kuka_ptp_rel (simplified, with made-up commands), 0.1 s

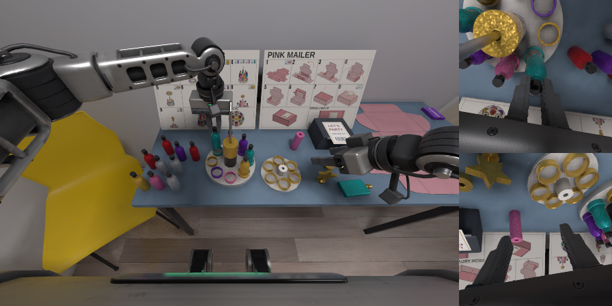R joints 105 95 -122 141 -122 45 -151, 365 -267 144, 55 28 -79, -45 89 0, 61. L joints 87 19 -90 84 -93 88 -118, 479 47 141, 0 0 -100, 5 100 0, 15. Torso joints 382. Base. Head 0 53. Camera 114 0 487, 61 0 -80, 0 -100 0

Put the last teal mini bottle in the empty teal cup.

L: PTP_REL {A1 -0.36, A2 -0.12, A3 -0.21, A4 -0.12, A5 -0.30, A6 -0.36, A7 0.03}
L: GRIP(8.7)
